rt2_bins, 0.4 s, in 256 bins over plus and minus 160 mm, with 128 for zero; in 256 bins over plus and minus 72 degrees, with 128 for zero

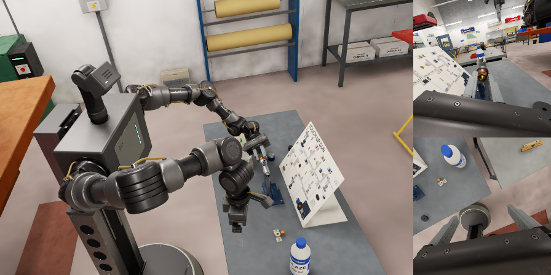R 554 -258 1074, 0 0 -100, 0 -100 0, 110. L 579 278 879, 28 -96 0, -87 -25 -42, 21. Base. Camera 681 -961 1967, -21 77 -61, 98 17 -12

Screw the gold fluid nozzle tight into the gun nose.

0 128 128 128 128 128 128 0 128 128 128 128 128 127 188 128 128 128
